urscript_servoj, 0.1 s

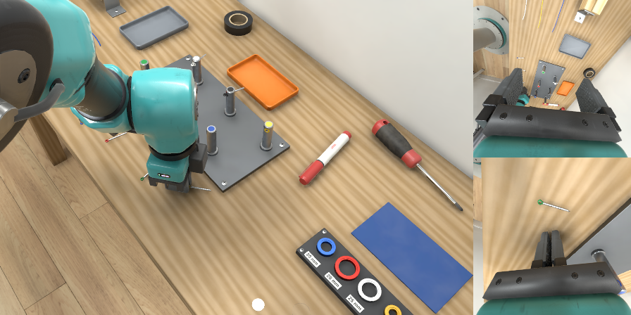R joints -24 55 105 -34 34 105, 601 4 12, 0 0 -100, 76 65 0, 5. L joints -2 32 79 -22 72 -71, 674 358 296, 0 1 -100, 99 17 0, 94. Camera 408 -373 645, 38 45 -81, 79 -61 2
servoj([-0.4232, 0.9533, 1.8306, -0.5968, 0.5881, 1.8272]) # right
rq_move(243) # right
servoj([-0.0331, 0.5567, 1.3707, -0.3756, 1.2516, -1.2455]) # left
rq_move(0) # left

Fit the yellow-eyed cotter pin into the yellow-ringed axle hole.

servoj([-0.4295, 0.9274, 1.8185, -0.5637, 0.6211, 1.7766]) # right
rq_move(252) # right
